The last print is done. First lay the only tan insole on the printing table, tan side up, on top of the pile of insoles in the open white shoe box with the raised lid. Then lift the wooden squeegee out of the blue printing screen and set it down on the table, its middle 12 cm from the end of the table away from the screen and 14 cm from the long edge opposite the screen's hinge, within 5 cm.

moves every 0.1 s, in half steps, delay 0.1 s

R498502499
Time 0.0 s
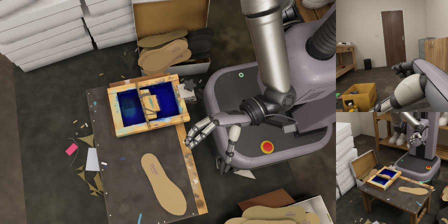C571 R527654277458542420411465528080t513490603i518589604m503590605r489590602e541602360

Rm500499500
Ri498500500m500484499r500491501
Ri496500500m500463488r500464495
Ri496500500m501453468r502446473
Ri497500500m502464463r502457456
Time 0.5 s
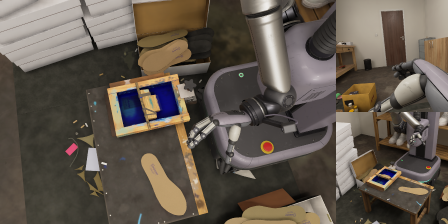C571 R527654277458542420411465528078t513490603i516589604m503572603r489577603e541602360

Rm501484473r502480460
Rm501496488
Rm500499494
Rm500500496r500500498
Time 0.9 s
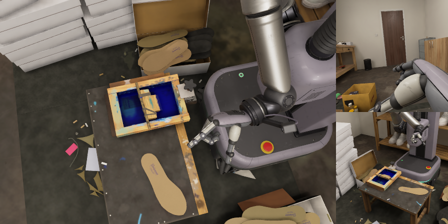C571 R527654277458542420411465528061t513489603i513589604m505537567r491534558e541602360

R498498499m500500497r500500499
R498484499e504480501
R498464499e506462502
R498448499e505446504
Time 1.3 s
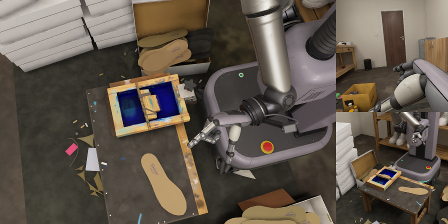C571 R527653277458542420411465528061t513489603i513589604m505537563r491534556e541602360

R498446499e505442504
R498452499e503444500
R498466499e502454494
hold
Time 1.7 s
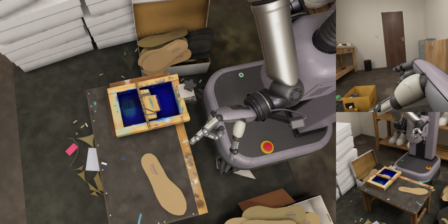C571 R527644277458542420411465528061t513489603i513589604m505537562r491534556e541593361

hold
hold
hold
R498504499
R491510492504498495500
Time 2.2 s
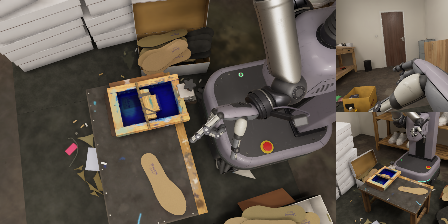C571 R527642277458542420411465528061t513489603i513589604m505537562r491534556e541590360

R480524480508494491500e480512499
R465540464514488483500e460528500
R451560449520482477500e440544498
R438580440524474473500e426562499
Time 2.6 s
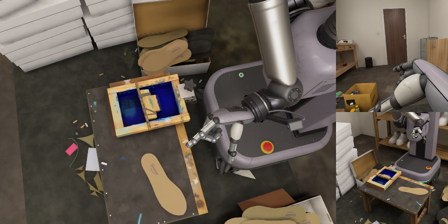C571 R525645275462547420409468524061t513489603i513589604m505537562r491534556e538592360

R425602437526468473500e416580501
R417626441529462475500e412598503
R413650451531458477500e413616506
R415674466531454479500e420628510
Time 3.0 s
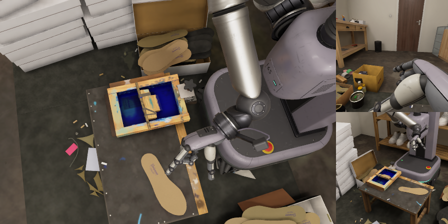C571 R514660265483563424402480505061t513489603i513589604m505537562r491534556e525605360

R424692484530450484500e430634513
R439704503529448488500e444634515
R456706520528450492500e457630519
R474698536525452495500e470622519
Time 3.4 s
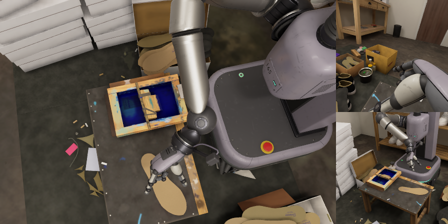C571 R502690261509576435403492476061t513489603i513589604m505537562r491534556e512627361

R487676542521458497500e481604518
R499644541515464498500e490584515
R504604532510474498500
R506564521
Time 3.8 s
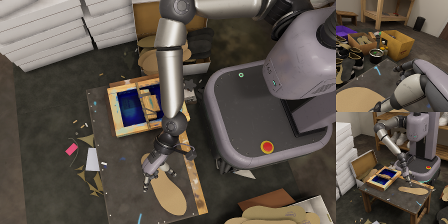C571 R500720267526583450412498452061t513489603i513589604m505537562r491534556e508645363

R502532510503494500500
R500512503
hold
hold
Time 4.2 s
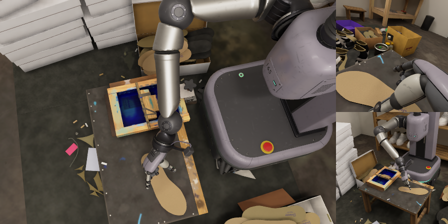C571 R501728270529584454416500446061t513489603i513589604m505537562r491534556e508650364

hold
hold
hold
R497504497
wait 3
R500508500t500503501i500497501
R498514499t500509500i500491499
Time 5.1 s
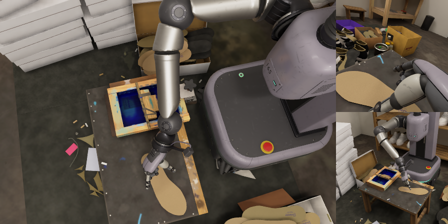C571 R500728270529584454416500446061t513489603i513589604m505537562r491534556e508650364

R498518499t500510500i499491500
R498520499t500518502i500483502m500500498r500500498
R498518499t500502499i500498498m501500500r500500499
R497518497t500504500i500496500m501500500
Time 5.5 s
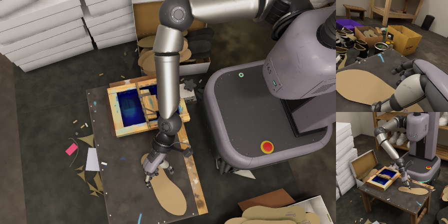C571 R500730270529584454416500446043t513501604i512577605m505537562r491534555e508652364

R497518497t501513500i501488499m500500499r500500499
R498520499t500497497i500504498m499500501r500500501
R497518500t500503500i500497499m499500500r500501500
R497518500t501509500i501491499m500500497r500501498
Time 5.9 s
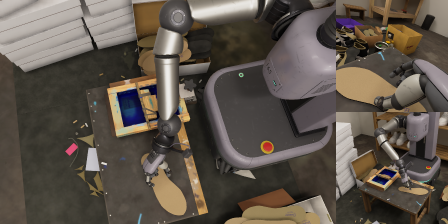C571 R500732270529584454416500446030t513510605i513568604m505537561r491534554e508654364

R497518500t500494498i500506499m500500501r500500501
R498520499t500499499i500502499m501500500r500499500
R497518497t500504499i500497499m500500498r500500498
R497518497t498493499i500506499m500500501r500500501
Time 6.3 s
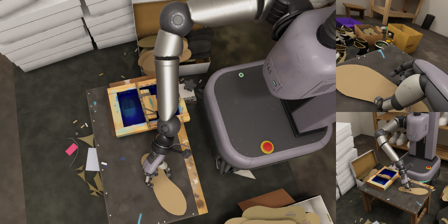C571 R500735270529584454416500446035t513507603i513572603m505537562r491534555e509656363

Rt497492498
Ri499510499
hold
hold
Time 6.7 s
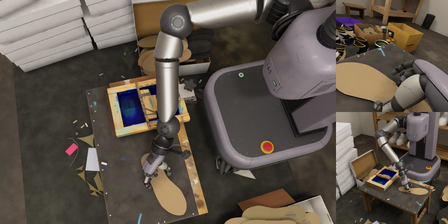C571 R500737270529584454416500446042t511502602i513577602m505536562r491534555e509658363

R500512500500502500500
R499520502
R499526502501502498500t502499500
R497524500
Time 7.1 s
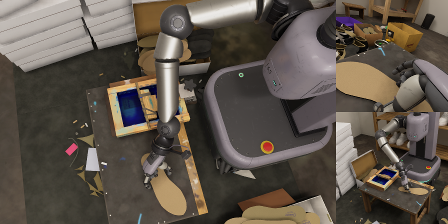C571 R500738270529584454416500447044t510501601i512579602m505537562r491534556e509659363

hold
R498510499
hold
hold
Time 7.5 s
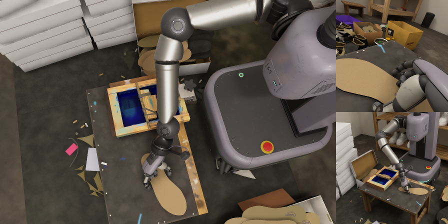C571 R499740270529584454415501447045t513500601i512578602m505537562r491534556e509661363

Rt499502498i500497497
R501506498t500504499i500498500
Rt500507500i500494500m500500498r500500498
Rt500509500i501493500m500500497
R500506497501500498500t500506499i501494499r500500497
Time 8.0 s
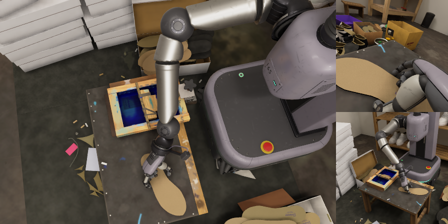C571 R500740270529584454415500447040t513503601i512576601m505537561r491534555e509661363

Rm500500497
Rt499505499i500496500m500500497r500500498
R498506499r500500498
Rm500500497r500500498
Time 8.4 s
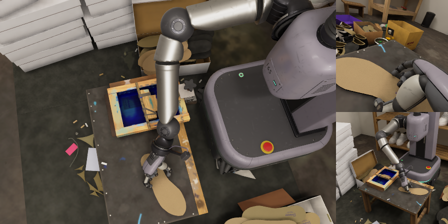C571 R500740270530584454415501447037t514505600i513573600m505537558r491534552e509660362

hold
Rm500500498r500500498
Rm500500498r500501498
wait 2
R498492499500500500500m500501499r500501498
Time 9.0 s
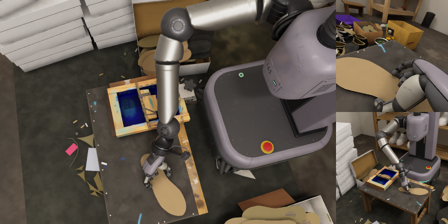C571 R500740270530584454415501447037t514505600i513573600m505537554r491535549e509660362

R497478500499500502500
R493460505497502500500
R489446512496506499500
R482428524493512496500t500502500i500494500r500501500
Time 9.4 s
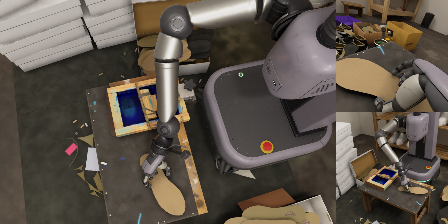C571 R499737270529584454415500447037t513507600i513574601m505538553r491536547e509658363

R473414540490518494500e491454574
R464410559485526493500e494458595
R460418576484532494500e501472612
R457440592486538495500e509486614
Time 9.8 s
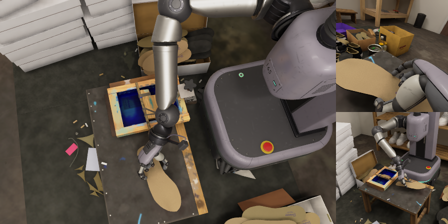C571 R496724276527580447411500455037t513506601i513574601m505538553r491536547e507651373

R456464602487544497500
R455484612489546498500
R457494616490548499500
R457500619490546499500
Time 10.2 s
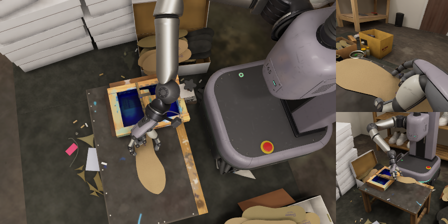C571 R488715292514575436403499478037t513506601i513574601m505538553r491537547e509650392

R458502618490546499500e545526598
R460504619490546499500
R467504620490548499500
R474504621490548499500
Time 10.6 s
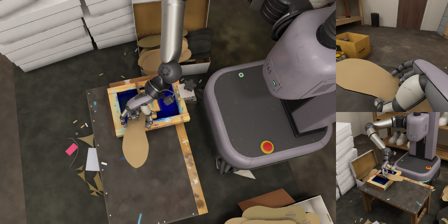C571 R481714311496571430400499504037t513506601i513574601m505538553r491537547e516654408

R481504622492548501500
R487506627497548503500
R495506631503546505500
R505508634506546508500
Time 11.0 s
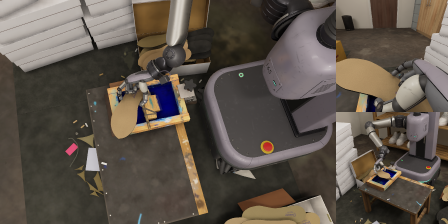C571 R476714332476567430405499532037t513506601i513574601m505538553r491537547e525656421

R513510634509546508500
R521512635509546508500
R525514633509546508500
R529522628509546508500
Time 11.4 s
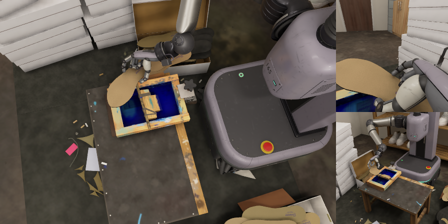C571 R477716355456569442417494555037t513506601i513574601m505538553r491537547e536655431

R530532624509546508500
R534546617512540505500
R535558612511534502500
R538572605514524499500
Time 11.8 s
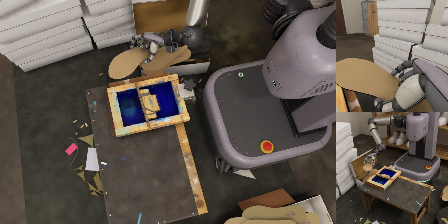C571 R482720377440569459434487574037t513506601i513574601m505538553r491537547e545656436

R542584598515518495500
R542596589517514493500
R544604581515512492500e495524493
R542610574515510492500e483534486
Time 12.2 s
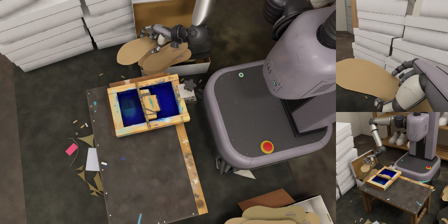C571 R488733394437573472443482581037t513506601i513574601m505538553r491537547e549657438

R543612569514510493500
R538616563514510493500
R535620554511508494500
R525622541
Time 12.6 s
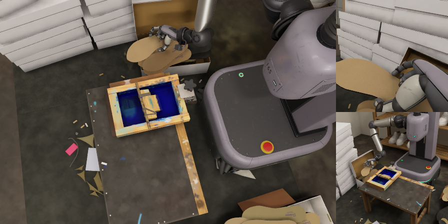C571 R495751407438577482447478582037t513506601i513574601m505538553r491537547e545663435

R519614527
R511594515
R506568508
R503540503
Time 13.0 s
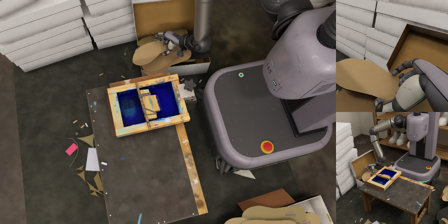C571 R499772413440578485449476582037t513506601i513574601m505538553r491537547e538677425

R502520501
hold
hold
hold
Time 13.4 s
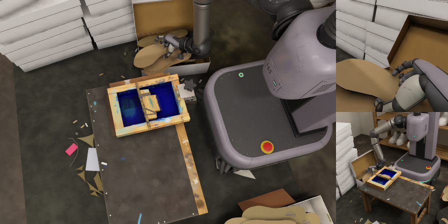C571 R499775413440578485449476583037t513506601i513574601m505538553r491537547e537679423

hold
R498506499
R500510500
R500514500
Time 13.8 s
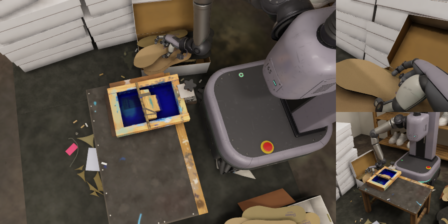C571 R499775413440578485449476583037t513506601i513574601m505538553r491537547e537679423

R500516500
R500516500
R498516499
R500500500
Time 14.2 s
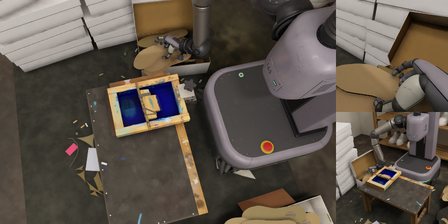C571 R499777413440578485449476583037t515506601i513574601m505538553r491537547e537680422

hold
R498498499t496502499
hold
hold
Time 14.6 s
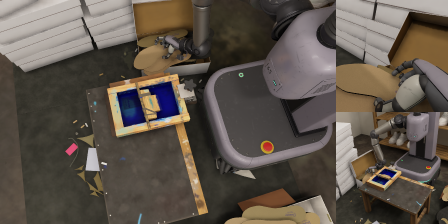C571 R499777413440579485449477583037t514506601i513574601m505538553r491537547e537680422

hold
R500498500
R500496500
Rt500503500
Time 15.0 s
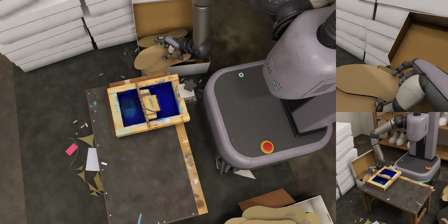C571 R499777413440578485449476583037t512506600i513574601m505538553r491537547e537680422

R500498500
hold
hold
hold
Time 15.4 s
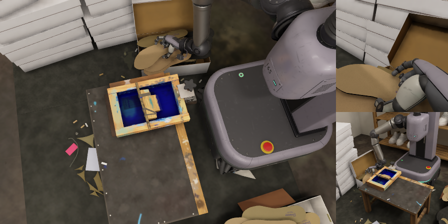C571 R499776413440578485449476583037t512506601i513574601m505538553r491537547e537680423

hold
Rt501502500
Rt498501500i500497501
Rt501496503i500504504m500499502r500499501
Rt501492504i500512504m500499506r500499504
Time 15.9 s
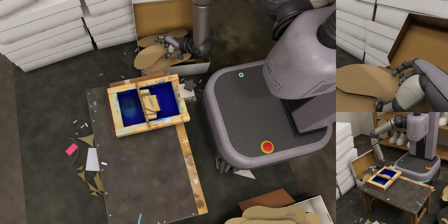C571 R500776413440578485449476583037t513506601i513574601m505538553r491537547e537680423

Rt501487502i500512502m500499507r500498505
Rt500487500m500499506r500499505
Ri500504499m500500504r500499504
Rr500499504
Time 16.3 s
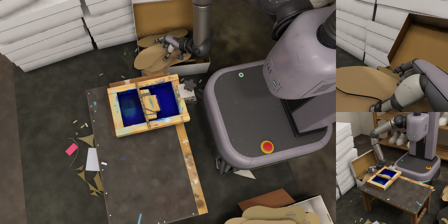C571 R500776413440578485449476583054t513494604i513584605m505536560r491535552e537680423

hold
hold
hold
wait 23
R497484497t499506502i500498501
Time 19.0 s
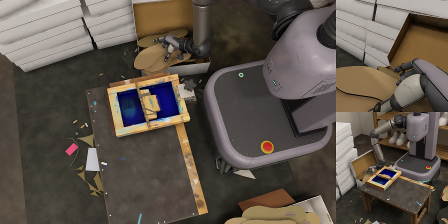C571 R500776413440578485449476583060t513489603i512588604m505536562r491534556e537680423

R495464493t499511503i500493502m500500499r500500499
R492432488t499504501i500497501m500500501r500500499
R488408477r500501500
R483390464495502503500t500497499m500500501r500500501
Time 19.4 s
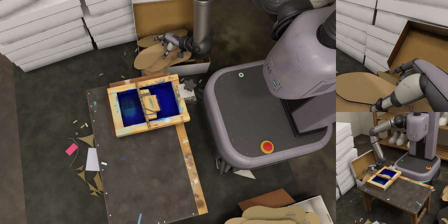C571 R499769412440579485449476583051t512496605i512584605m505536562r491534555e538676425

R480382450488506505500
R474384435481508507500
R471386424476508506500
R470392418475508507500
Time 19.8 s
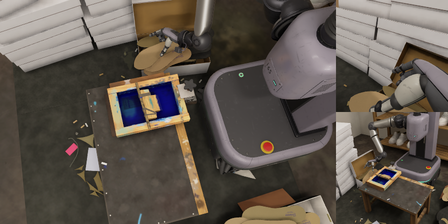C571 R495750403437576482452481586054t512494604i512585605m505536563r491534556e542664433

R470394416475508507500
R473400410474508509500
R476406402473510506500e484494491
R485420389479510503500
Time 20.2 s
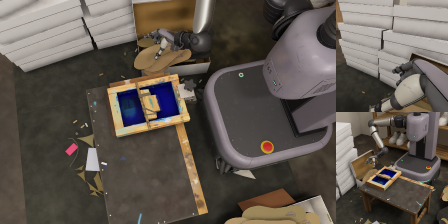C571 R490729387433569473458494590054t512494604i512585605m505536563r491534556e543659434

R496438377489512498500
R506460365495510493500
R516478360501512490500
R524498359503512487500
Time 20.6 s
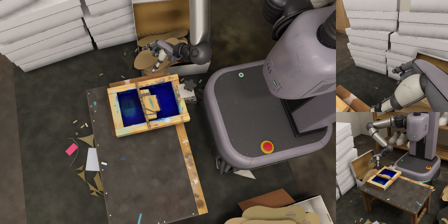C571 R490721369433569473463500593054t512494604i512585605m505536563r491534556e532661427

R532514363506512487500
R535532374506510487500e423524342
R538542390505510488500e437506344
R533542417504508493500e456494371
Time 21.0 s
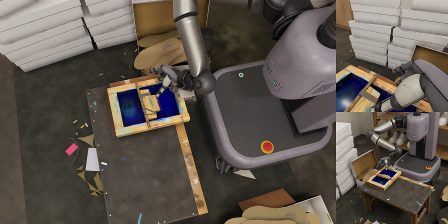C571 R495724347436574480469500595054t512494604i512585605m505536563r491534556e517668403

R525536444502506494500e477500411
R515522471
hold
hold
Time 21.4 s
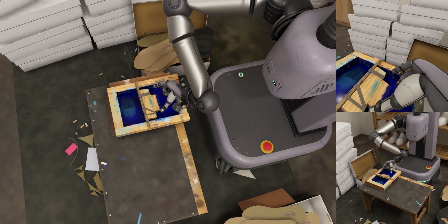C571 R499729338438576483473499596054t512494604i512585605m505536563r491534556e511668385

hold
R495516496e497494492
R494528495498498499500e495488482
R491538492498496499500e492484472
R490540494t500504500i500497500e492484469
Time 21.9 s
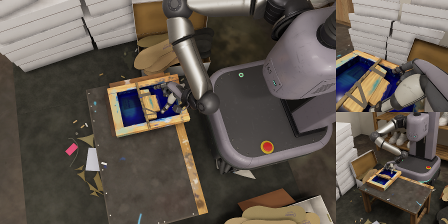C571 R499730337438577482472500596054t512494604i512585605m505536563r491534556e510667383

R488538492t500505501i500496501m500500499r500500499e495492472
R490534496t500514502i500487502m500500498r500500498e497494476
R493522496t500503501i500497501m500500499r500500499
Rt501511501i501489501m500500499r500500499
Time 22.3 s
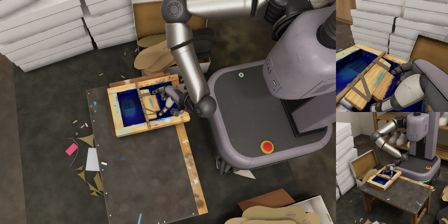C571 R498736336439577481471500596045t512500605i512580606m505536562r491534555e510666379

R498506499t501518499i501482500m500500497r500500497
Rt501525498i501476499
Rt501524498i502477499m500500497
Rt501525498i502476498m500500497r500500498
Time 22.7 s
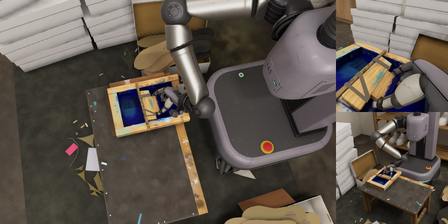C571 R497738336439577481471500596037t513505606i513574607m505536559r491534552e509666378

Rt501524497r500500498
Rm500500497r500500498
Rr500501498
hold
Rm500501498r500501498
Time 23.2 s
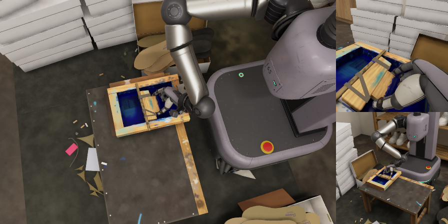C571 R497738336439577481471500596037t513505606i513573607m505536555r491534549e509666378

hold
R498494499
R496480499e492468493
R492456493t502525498r500501499e488440484
R488432484502498501500e487414470
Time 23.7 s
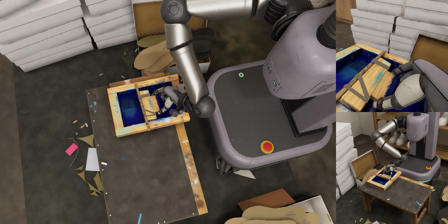C571 R497736336439577481471500596038t512505605i513574607m505537553r491535548e509664378

R486426461502492501500e490406457
R486442434502478501500e495424448
R486468406500466500500e503452436
R488490386500458500500
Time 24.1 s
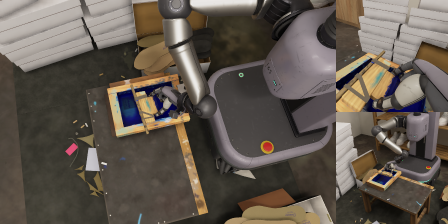C571 R495725329440577477464500593038t513505606i513574607m505537553r491536547e507651372

R490500375500456500500
R491506370500456500500
R490508369500456500500
R491510367500456500500
